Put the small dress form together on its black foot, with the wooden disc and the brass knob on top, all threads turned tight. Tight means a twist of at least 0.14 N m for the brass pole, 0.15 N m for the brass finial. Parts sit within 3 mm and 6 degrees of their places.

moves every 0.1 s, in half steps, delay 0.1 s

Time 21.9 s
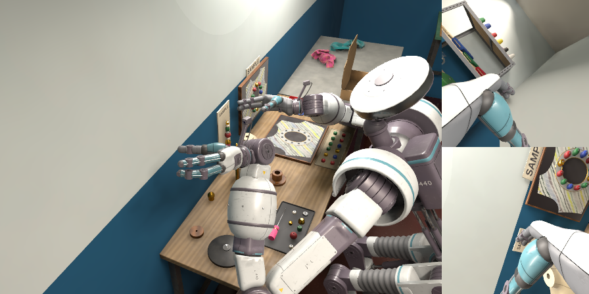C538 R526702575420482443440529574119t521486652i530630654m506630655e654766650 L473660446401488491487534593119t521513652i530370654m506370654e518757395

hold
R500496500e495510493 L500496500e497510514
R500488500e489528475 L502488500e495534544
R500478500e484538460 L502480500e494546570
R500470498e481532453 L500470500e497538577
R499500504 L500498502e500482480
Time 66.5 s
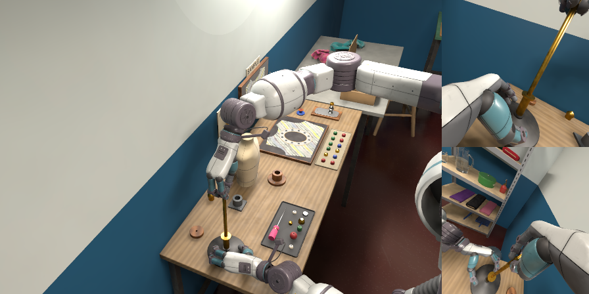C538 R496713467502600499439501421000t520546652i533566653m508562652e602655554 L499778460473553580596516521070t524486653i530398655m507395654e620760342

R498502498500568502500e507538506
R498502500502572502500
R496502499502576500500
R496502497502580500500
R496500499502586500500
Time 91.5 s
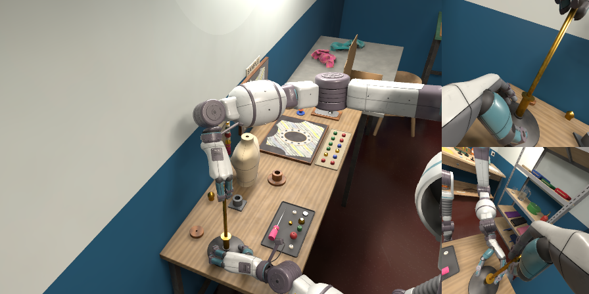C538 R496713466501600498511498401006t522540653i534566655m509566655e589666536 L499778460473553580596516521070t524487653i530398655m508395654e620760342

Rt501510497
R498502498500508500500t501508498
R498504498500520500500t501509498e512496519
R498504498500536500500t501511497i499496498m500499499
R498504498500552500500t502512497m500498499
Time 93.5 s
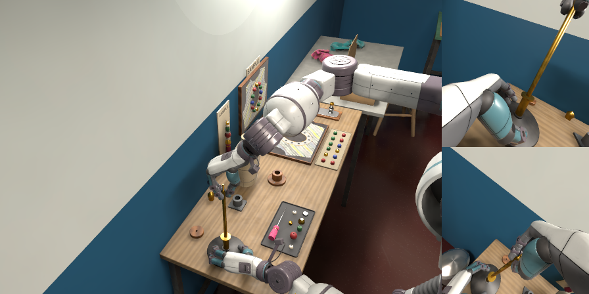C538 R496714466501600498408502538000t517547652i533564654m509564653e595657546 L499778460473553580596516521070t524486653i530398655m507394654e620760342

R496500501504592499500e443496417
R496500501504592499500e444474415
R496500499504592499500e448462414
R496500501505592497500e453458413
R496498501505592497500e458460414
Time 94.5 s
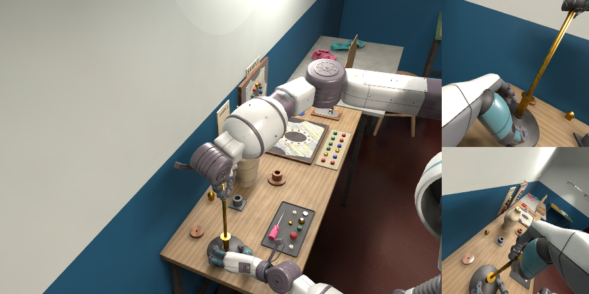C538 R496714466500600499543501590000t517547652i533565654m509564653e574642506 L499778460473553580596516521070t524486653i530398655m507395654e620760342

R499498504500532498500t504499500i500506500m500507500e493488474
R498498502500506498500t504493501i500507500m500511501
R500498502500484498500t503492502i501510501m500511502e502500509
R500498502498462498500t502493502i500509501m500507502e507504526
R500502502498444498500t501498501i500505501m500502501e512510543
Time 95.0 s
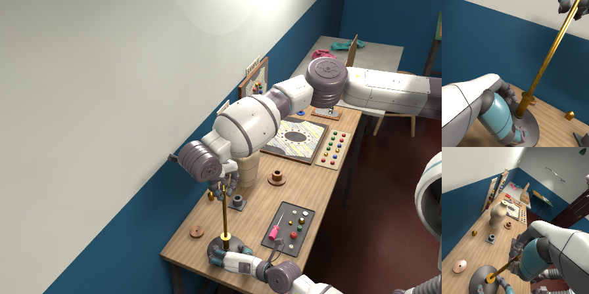C538 R496714466500600500559500580011t521542653i534572654m509574654e572638501 L499778460473553580596516521070t524487653i530398655m508395654e620760342

R500504500498426500500e517518559
R500502500500416500500i500499500
R500500500498412500500e529506575
R500502500498410500500e534514583
R500506502498410500500e539526588
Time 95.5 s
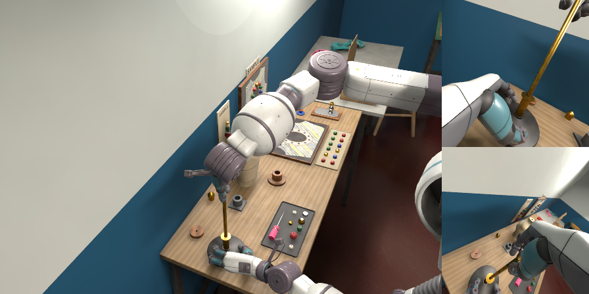C538 R496713466501600499497501600017t522540654i534576655m509577655e577640516 L499778460473553580596516521070t524487653i530398655m507395654e620760342

R497502504498412502500t499503500i500497500m500497500e541494580
R498504502498422502500t499507500i500494500m500494500
R500500500498434502500i500494500m500494500e537480559
R500502500498452500500t500502499i500494499m500494499
R498502502496468499500t500500499i500494499m500494499
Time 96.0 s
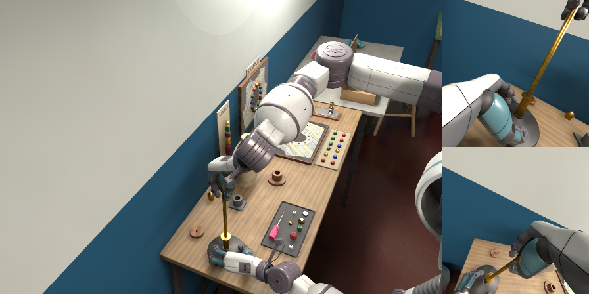C538 R496714466501600500430500572007t521544654i534571655m509571655e587639534 L499778461473553580596516521070t524487653i530398655m508395654e620760342

R498504502496484499500t500503499i500498500m500499500
R498504502498494500500t501510498i499499500m500498499
Rt501516495i498497498m500496497
R498502502t501514496
R495502503500502500500t501515495i499496498m499494497
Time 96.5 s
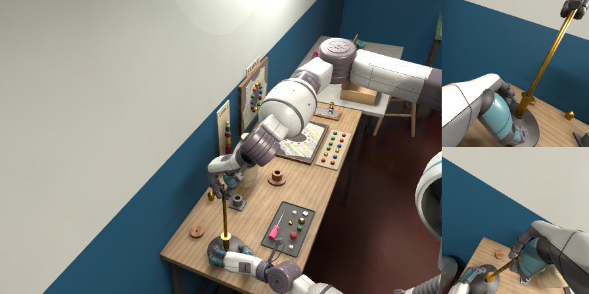C538 R496714466501600499420501560001t522546653i533566654m509568654e589639538 L499778461473553580596516521070t524487653i530398655m508395654e620760342

R495502503500512500500t501515495m499493497
R495504503500524500500t501516495i499495499
R495504503500542500500e478502467
R495502503500558500500
R495502503502574500500e461532439
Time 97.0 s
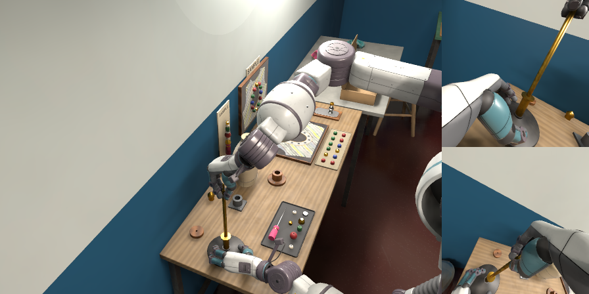C538 R496714466501600498431502572000t521547653i533565654m509567654e587640535 L499778461473553580596516521070t524486653i530398655m508395654e620760342

R495502503502586498500
R495502503502590498500
R498500502502590498500e465528423
R498500502504580499500e470496428
R498500502504568499500e476466436
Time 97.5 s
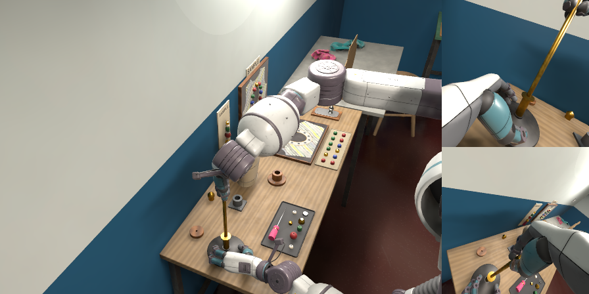C538 R496714466501600498497502600000t520547653i533565654m509568654e578649518 L499778461473553580596516521070t524487653i530398655m508395654e620760342

R499500504502550498500e485464454
R499500504502534500500e490474469
R499500504500518500500
R500500502
hold
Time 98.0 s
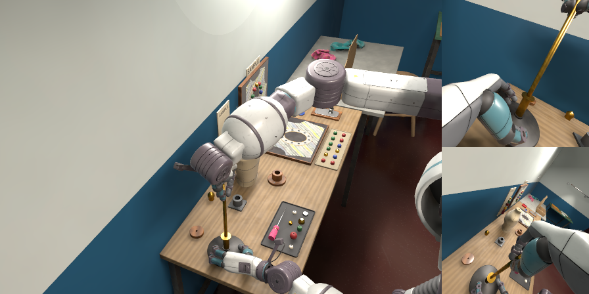C538 R496714466500600499537501593000t519548653i533564654m509568654e574643508 L499778461473553580596516521070t524487653i530398655m508395654e620760342

Rt505516494
Rt504512496i500498498m500495497
Rt501504499i500499500m500498499
Rt500499500i499500500m499500500
Ri499501500m500501500
Rt500499500
Ri500502500m500501500
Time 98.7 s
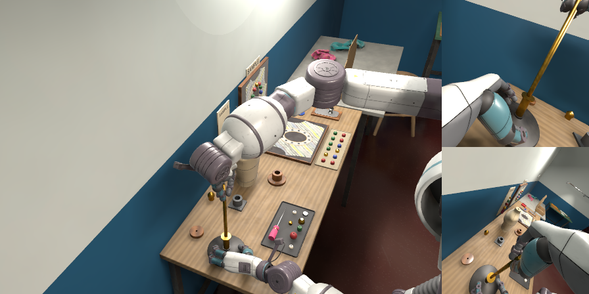C538 R496714467501600499537501593002t518545653i532565654m509570654e574643508 L499778461473553580596516521070t524487653i530398655m508395654e620760342

Rt501498500i500504500m500503500
Rt502495500i501509501m500506500
Rt503495500i501510501m500506500
Rt502498500i501506501m500503500
Ri500501500
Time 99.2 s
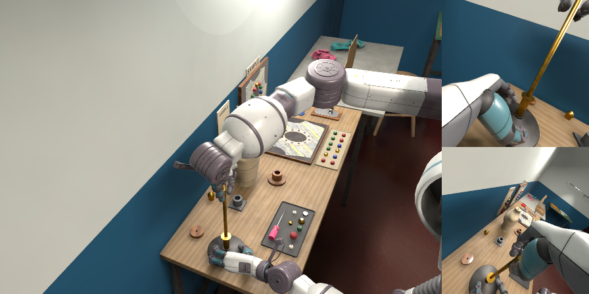C538 R496714467501600499537501593015t521540653i533575654m509576654e574643508 L499778461473553580596516521070t524487653i530398655m508395654e620760342

Ri500499500m500499500
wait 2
R500482500t500496500i500504500m500504500e500480498 L500498498i500499500m498501500
R500460500t500493500i500508500m500508500e502460498 L501484494t497502500i500498500m498500500
R502436500t500490500i500510500m500510500e504440499 L507472475t498503500i500496500m498499500
R507430504t500499500i500501500m500501500e509436504 L515466454t499500500i500500499m500501500
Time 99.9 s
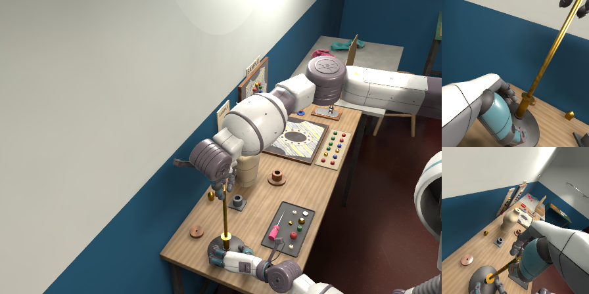C538 R496710467500600499537501593022t521537653i533579654m509579654e574639508 L499777460474554580596515521071t522487653i530397655m506396654e620759341

R515434526500498502500t500499500i500501500m500501500e518444530 L526460442502500498500i500501500
R524454554501498506500t500497500i500503500m500503500e529458559 L530450441504500501500
R534488584502496509500t500492500i500508500m500508500e541478588 L541444451508500502500
R538508604502494509500t500489500i500510500m500510500e551482600 L546432463511500504500
R541518610502494509500t500489500i500511500m500511500e557476599 L552432468513500505500
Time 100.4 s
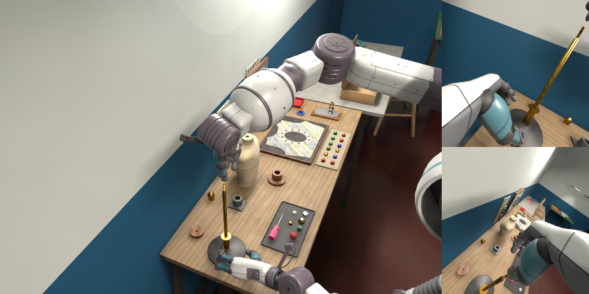C538 R500697476496600500535501594036t521530653i533586654m509587654e580626519 L506765447474551582596515522071t521488653i530396655m506396654e625753326

R541520608502494509500t500489500i500511500m500511500e560480594 L549436471513500505500
R542516605502494511500t500489500i500511500m500511500e565488593 L535448477511500504500
R540518604502494511500t501489500i500510500m500510500e569494590 L524466484508500502500
R542522606502494509500t501489500i500510500m500510500e570500586 L512486492504500501500
R539520608504494509500t500490500i500509500m500509500e573500580
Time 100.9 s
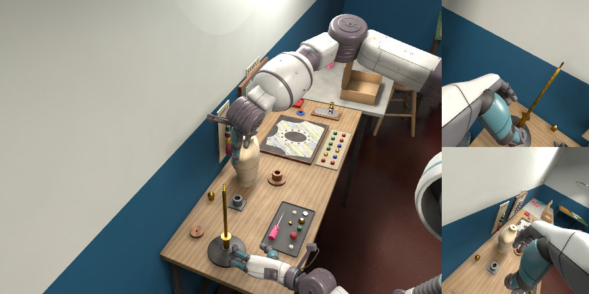C538 R511701505486599501529503596071t521513653i533604655m509604654e597622544 L517750440472543586596516523071t521488653i530396655m506396654e637748319

R539522608504494509500e576502577
R540518606502494511500e579502571
R542516605502494511500e586504571
R542518606504494511500e587506565
R542520606504494511500e590510561
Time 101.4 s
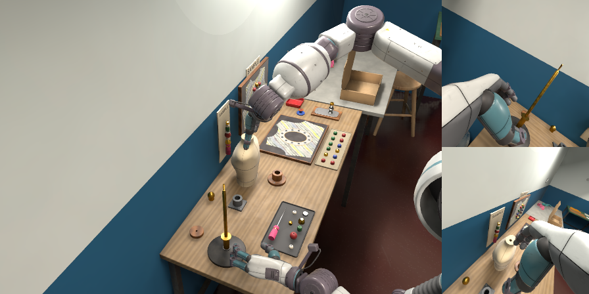C538 R521706533477597503524503597090t521503653i533613655m509613654e618622565 L517749440472542586596516523071t521488653i530396655m506396654e638747319

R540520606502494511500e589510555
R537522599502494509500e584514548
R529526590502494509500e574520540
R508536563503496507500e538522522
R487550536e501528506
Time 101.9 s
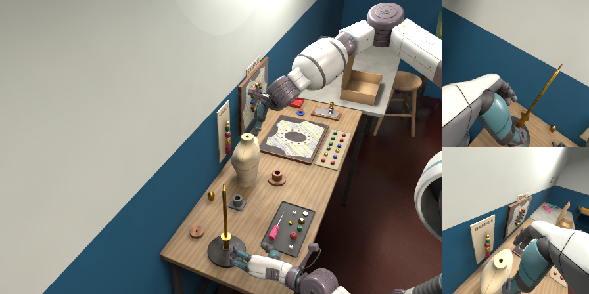C538 R530711560468595504517502598090t521503653i533613655m509613654e640626578 L517749440472542586596516523071t521488653i530396655m506396654e638747319

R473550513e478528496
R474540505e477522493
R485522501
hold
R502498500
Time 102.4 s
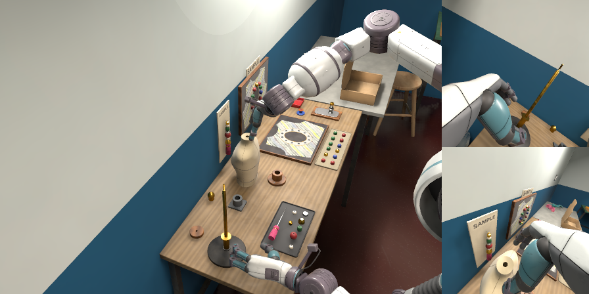C538 R526722565467594504517502599090t521503653i533613655m509613654e637632578 L517749440472542586596516523071t521488653i530396655m506396654e638748319

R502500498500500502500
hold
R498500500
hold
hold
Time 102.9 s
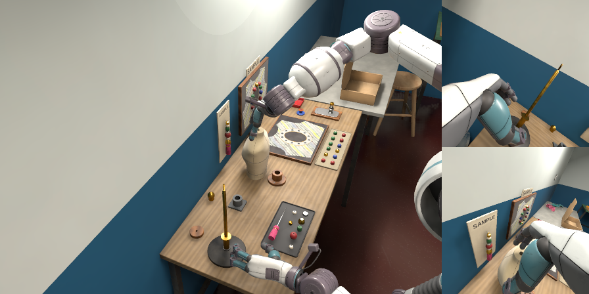C538 R526722565466594504517502599090t521503653i533613655m509613654e638632578 L517749440472542586596516523071t521488653i530396655m506396654e638748319

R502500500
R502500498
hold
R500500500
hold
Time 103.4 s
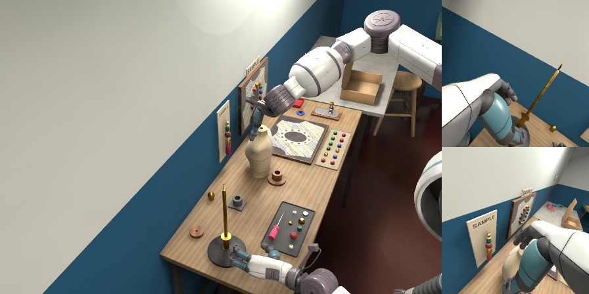C538 R527722565466594504517502599090t521503653i533613655m509613654e638632578 L517749440472542586596516523071t521488653i530396655m506396654e638748319

hold
hold
R511500508
R521500519
R536500532e540496516
R545500540e551494519
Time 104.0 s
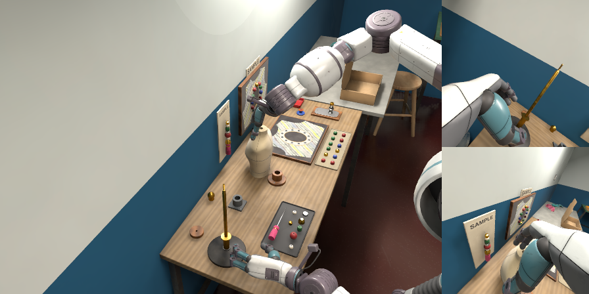C538 R529722567466594504517502599090t521503653i533613655m509613654e640632580 L517749440472542586596516523071t521488653i530396655m506396654e638748319

R552500545e563498523
R550502543e561500521
R540506533e548502516
R526498524e533498509
R512500511
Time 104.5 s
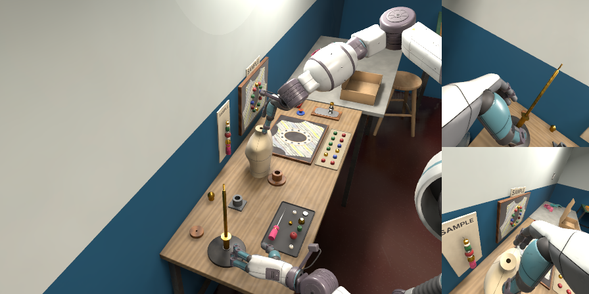C538 R541722577466594504517502599090t521503653i533613655m509613654e654631585 L517749440472542586596516523071t521488653i530396655m506396654e638747319

R504500503
hold
hold
hold
R492510500500498500500t500503500i500496500m500496500
R484522501t500507500i500493500m500493500
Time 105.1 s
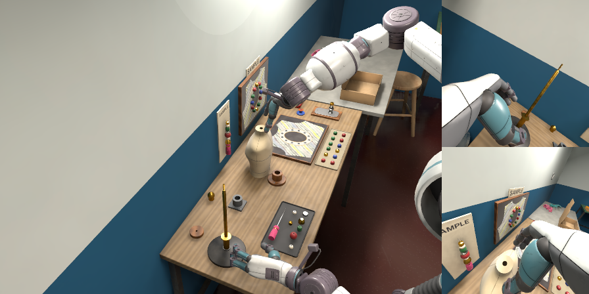C538 R542722578466594504517502599090t521503653i533613655m509613654e656631585 L517749440472542586596516523071t521488653i530396655m506396654e638747319

R477534501t500510500i500495500m500495500
R475534503500500502500t500510500i500495500m500495500
R481528502t500503500i500495500m500495500e478512496
R489522502t500503500i500495500m500495500e484506497
R494518501t500501500i500499500m500499500
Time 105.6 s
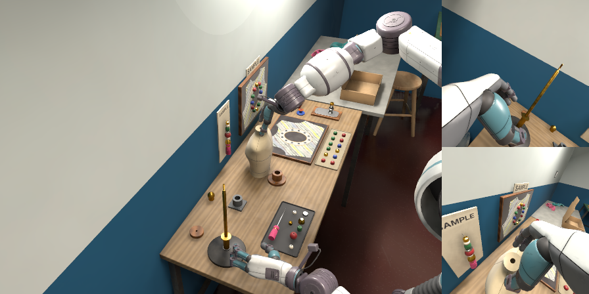C538 R537729579466594504516502599071t521514653i533604655m509605654e651635584 L517749440472542586596516523071t521488653i530396655m506396654e638748319

R494514499t501507500i500498500m500498500
R496510499t500501500
Rt500503500i500497500m500497500
Rt500498500i500499500m500499500
R502500500
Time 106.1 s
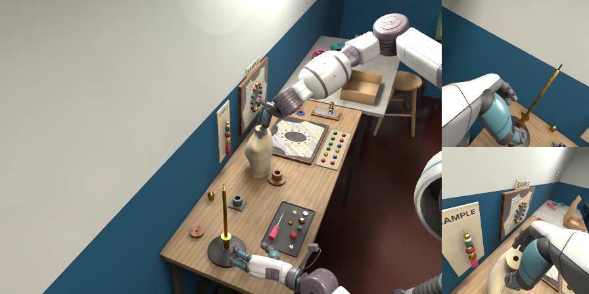C538 R536733579466594504516502599063t521517653i533600655m509600654e649637584 L517749440472542586596516523071t521488653i530396655m506396654e638748319

Rt500498500
hold
Rt500501500i500498500m500498500
Rt500505500i500495500m500495500
R502500500t500509500i500492500m500492500
Rt500511500i500490500m500490500
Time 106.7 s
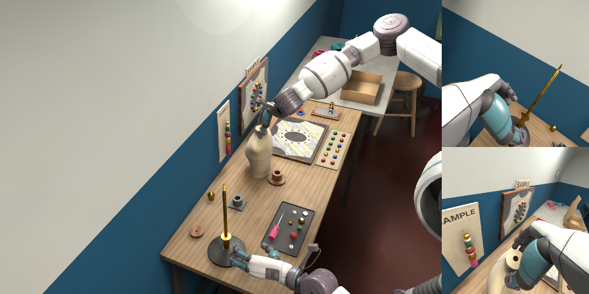C538 R536733579465594504516502599058t522518653i533597655m509597654e650637584 L517749440472542586596516523071t521488653i530396655m506396654e638748319

Rt500511500i500489500m500501500
Rt500503499i500499500m500498499
Rt501513498i499496499m500493498
Rt501522495i499490498m500487497
Rt502525494i499488497m500487496
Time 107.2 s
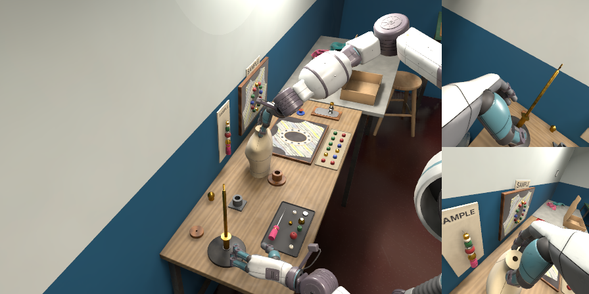C538 R536733579465594504516502599050t522523653i534592655m509595654e650637584 L517749440472542586596516523071t521488653i530396655m506396654e638748319

Rt501527494i499487497m500485496
hold
hold
R500486500
R500470500
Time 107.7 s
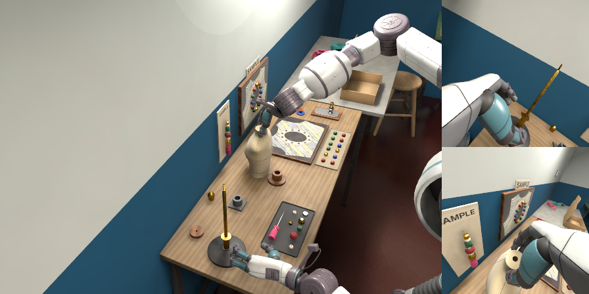C538 R536732579466594504516502599049t522523653i534591654m509595654e650637584 L517749440472542586596516523071t521488653i530396655m506396654e638748319

R498450498e505470497
R500436492
R495432476
R490436459500500498500
R480436439t504527494e472466486
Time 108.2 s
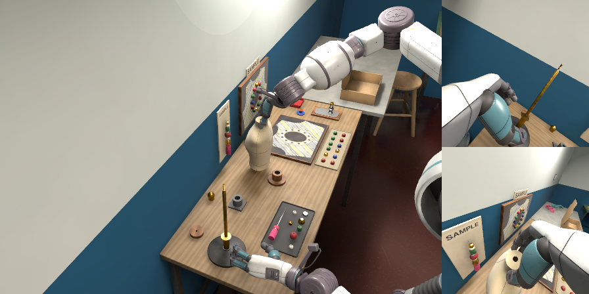C538 R536719576465594504516502599049t521523653i534591654m509595654e651631583 L517749440472542586596516523071t521488653i530396655m506396654e638747319

R472432425500498500500e458460477
R471430414e456460475
R471426412500496500500e455460472
R473430413e453462470
R473432413500498500500e451462468
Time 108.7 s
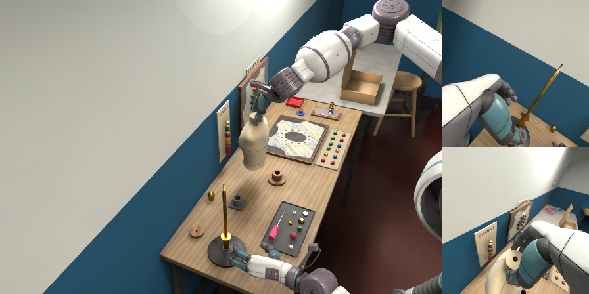C538 R529701555466594503514502599049t522523653i534591654m509594654e642621578 L517749440472542586596516523071t521488653i530396655m506396654e638748319

R473426415500498500500e452458464
R473430413500498500500e451462461
R473430413500498500500e451462459
R471430412500496500500e452460455
R471430414e452462454
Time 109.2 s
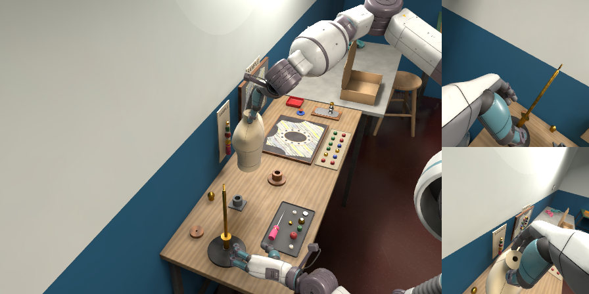C538 R521683533465594503513502599049t522523653i534591654m509594654e629611568 L517749440472542586596516523071t521488653i530396655m506396654e638748319

R473426415e453460450
R473430415500498500500e457462450
R473430413500496502500e458458445
R473430413
R473430413500498500500
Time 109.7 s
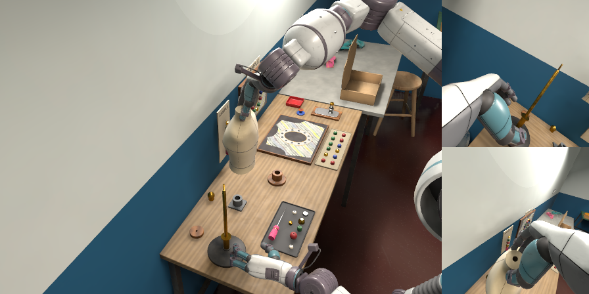C538 R514664510465594502510502599049t522523653i534591654m509594654e617601555 L517749440472542586596516523071t521488653i530396655m506396654e638748319

R471430414500496500500e458466436
R471428414e465456432
R473428415e474434417
R475430413500498502500e478434416
R473440411e469464422
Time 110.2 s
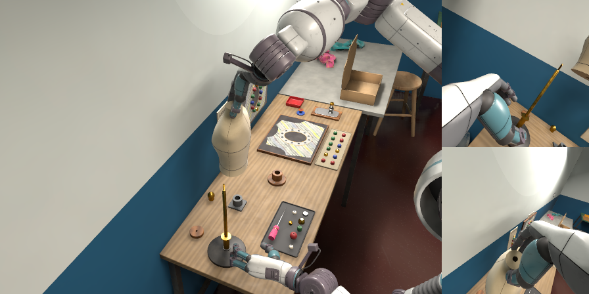C538 R506648490465594501508502600049t522523653i534591654m509594654e607589537 L517749440472542586596516523071t521488653i530396655m506396654e638748319

R473456413500496502500e458494434
R474480427e460506445
R477494442e471502451
R487514463
R496526481
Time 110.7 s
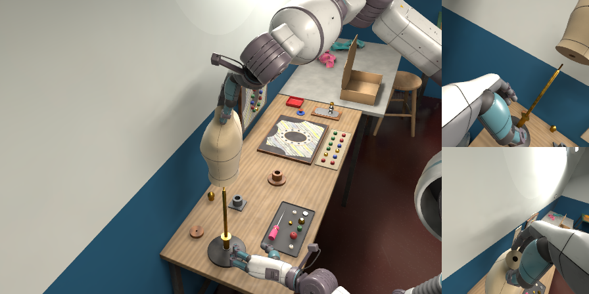C538 R499639468465594500507502600049t522523653i534591654m509594654e598585519 L517749440472542586596516523071t521488653i530396655m506396654e638747319

R501528494
R502528500
R502516502
hold
hold
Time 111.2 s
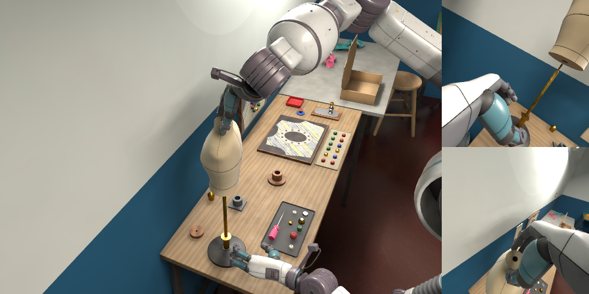C538 R499646466464593500506502600049t522523653i534591654m509594654e595589519 L517749440472542586596516523071t521488653i530396655m506396654e638748319

R502498498
hold
hold
hold
R498502500
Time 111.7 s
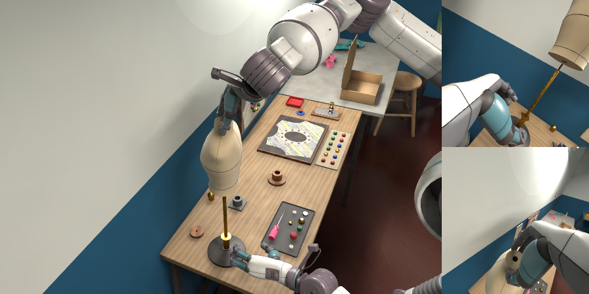C538 R499646466464593500506502600049t522523653i534591654m509594654e595589519 L517749440472542586596516523071t521488653i530396655m506396654e638747319

R498508500
R498514500
R500518500
R500520500
R500520500
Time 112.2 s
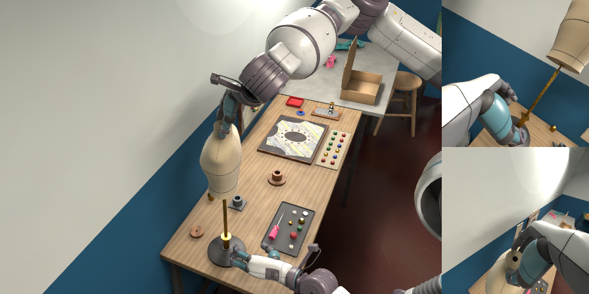C538 R499650466464593500506502600049t522523653i534591654m509594654e594590519 L517749440472542586596516523071t521488653i530396655m506396654e638747319

hold
R502502500
hold
hold
hold
R498514500e498500498
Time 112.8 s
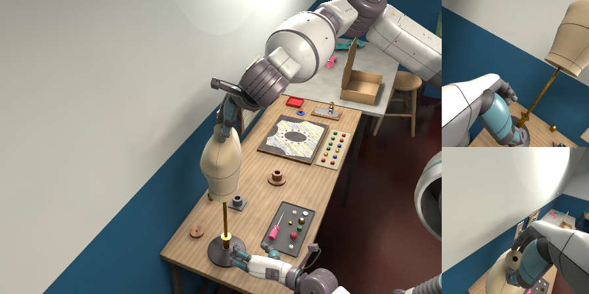C538 R499652466464593500506502600049t522523653i534591654m509594654e594592519 L517749440472542586596516523071t521488653i530396655m506396654e638747319

R498530500500500498500
R496542501
R496544501500500498500e483542511
R498554502498500498500e478562518
R498562502
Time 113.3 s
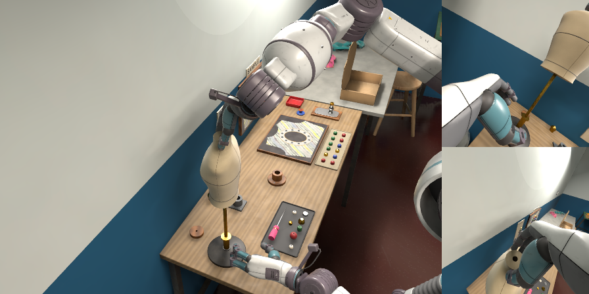C538 R498660466466594500506502600049t522523653i534591654m509594654e591597520 L517749440472542586596516523071t521488653i530396655m506396654e638748319

R498574502e481556512
R500578498e478574516
R500584498e479578514
R498584500e481580512
R500584500500498500500e483584511
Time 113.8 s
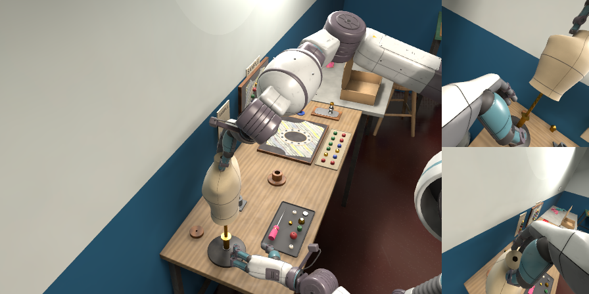C538 R497680467466594500507503600049t522523653i534591654m509594654e586615524 L517749440472542586596516523071t521488653i530396655m506396654e638748319

R500586500e486580509
R500580500e490582508
R500580498e491582504
R500566500e493562503
R500544500e498548502
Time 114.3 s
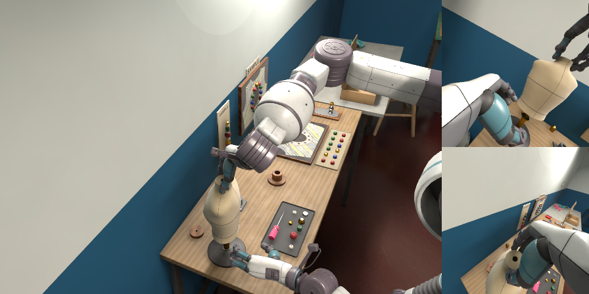C538 R497703467467594500506502600049t522523653i534591654m509594654e582637526 L517749440472542586596516523071t521488653i530396655m506396654e638747319

R500528498e500544502
R500518500e500536502
R500510500
hold
hold
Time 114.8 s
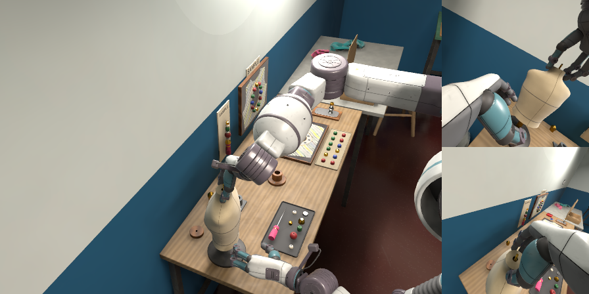C538 R497711467467594500506502600049t522523653i534591654m509594654e582647527 L517749440472542586596516523071t521488653i530396655m506396654e638748319

hold
R500500500t503521496i498491498m499489497
Rt501507499i499497499m500496499
Rt500499500i501500500m500501500
Ri501500500
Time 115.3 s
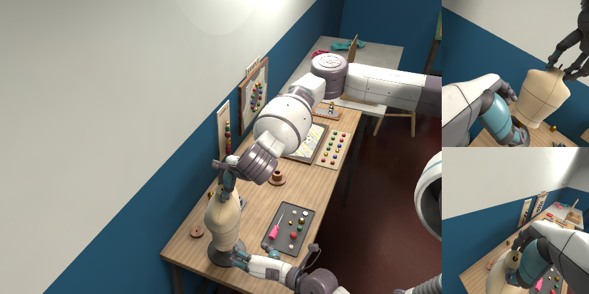C538 R497711467467594500506502600050t522522653i534591654m509595654e582646527 L517749440472542586596516523071t521488653i530396655m506396654e638748319

Ri500501500m500501500
Rt500499500m500501500
R498500500t500498500i500503500m500503500
Rt500496500i500504500m500505500
Rm500504500
Ri500503500m500501500
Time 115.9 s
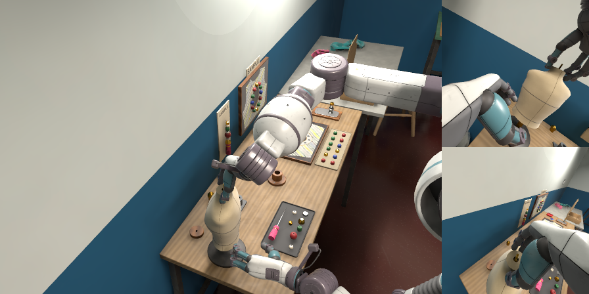C538 R497711467467594500506502600057t522519653i534595654m509599654e582647527 L517749440472542586596516523071t521488653i530396655m506396654e638748319

Rt499500500m500498500
Rm500497500
hold
Ri499500500
hold
R502496500t500499500i500502500m500502500
R508484500t500495500i500505500m500505500
